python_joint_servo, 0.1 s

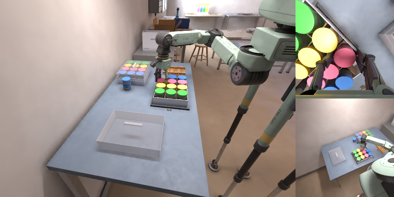R joints 76 101 -80 118 -76 94 -3, 629 -111 76, 0 0 -100, 73 -69 0, 66. Torso joints 597. Base. Camera 546 680 506, 18 -80 -58, -98 -21 -1
arm.servo_j([1.323, 1.758, -1.391, 2.061, -1.321, 1.640, -0.051])
arm.gripper.move(0.066)
torso.move(0.597)
base.move(0.000, 0.000, 0.000)

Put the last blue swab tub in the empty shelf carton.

arm.servo_j([1.322, 1.779, -1.359, 2.045, -1.289, 1.661, -0.056])
